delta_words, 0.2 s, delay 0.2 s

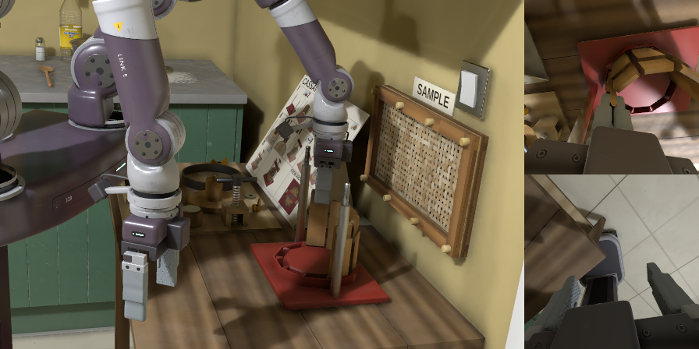R -118 482 865, 0 100 0, -26 0 -96, 94. L 152 482 1292, 0 100 1, -5 0 -100, 7. Base. Camera 624, 2 33 94, 100 -7 0

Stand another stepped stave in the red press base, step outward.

R right 0 L down 9 close 7 B500500500
